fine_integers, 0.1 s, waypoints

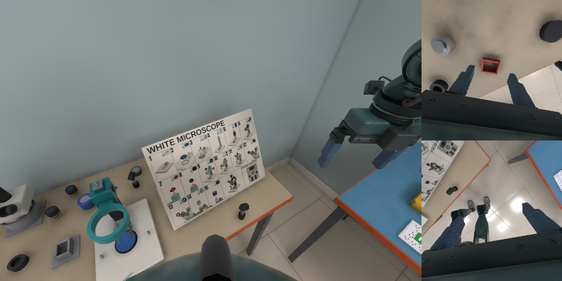R 369 -297 330, 0 1 -100, 0 -100 -1, 110. L 94 513 69, -1 0 -100, -24 -97 0, 63. Base. Camera 113 2 612, 75 2 -66, 2 -100 0
36870,-29725,33034,-31343,-3,-27,11000,9437,51257,6907,31173,-3785,-117,6322,0,0,0

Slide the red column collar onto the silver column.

36915,-29746,33029,-31415,3,1,11000,8829,51657,5156,31285,-3569,-152,6322,9,4,0
